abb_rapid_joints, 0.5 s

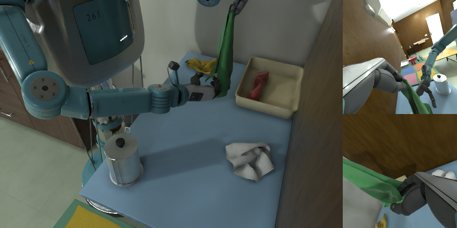R joints 56 20 -86 80 131 -15 22, 439 123 1064, -40 91 -15, 89 34 -30, 31, tips 15 24 124, 21 70 125, 4 70 125. L joints 52 36 -11 94 97 -93 -15, 462 195 1277, -13 -47 -87, -50 79 -35, 0, tips 16 -40 125, 22 -51 126, 6 -48 125. Torso joints 458. Base. Camera 791 -495 1582, -45 55 -70, 77 63 0
T_ROB_R: MoveAbsJ [56.5,20.2,-85.6,79.8,130.8,-14.5,22.4], vmax, fine, tool0;
T_ROB_R: g_MoveTo 31.1;
T_ROB_R: Set_thumb [15.0,23.7,124.4];
T_ROB_R: Set_index [21.0,70.0,125.3];
T_ROB_R: Set_middle [3.8,69.7,124.9];
T_ROB_L: MoveAbsJ [52.0,35.6,-10.8,93.8,96.9,-93.0,-14.8], vmax, fine, tool0;
T_ROB_L: g_MoveTo 0.0;
T_ROB_L: Set_thumb [15.9,-40.1,125.3];
T_ROB_L: Set_index [21.6,-50.7,125.8];
T_ROB_L: Set_middle [6.3,-48.1,124.9];
Set_torso [458.4];
Set_base [0.0,0.0,0.0];

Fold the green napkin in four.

T_ROB_R: MoveAbsJ [56.8,19.5,-86.4,79.8,130.4,-13.5,23.1], vmax, fine, tool0;
T_ROB_R: g_MoveTo 29.9;
T_ROB_R: Set_thumb [15.0,26.1,124.4];
T_ROB_R: Set_index [21.0,67.5,125.3];
T_ROB_R: Set_middle [3.8,67.7,124.9];
T_ROB_L: Set_thumb [18.5,-69.5,111.6];
T_ROB_L: Set_index [18.8,-30.4,116.0];
T_ROB_L: Set_middle [4.9,-39.4,119.7];
Set_base [0.0,0.1,0.0];
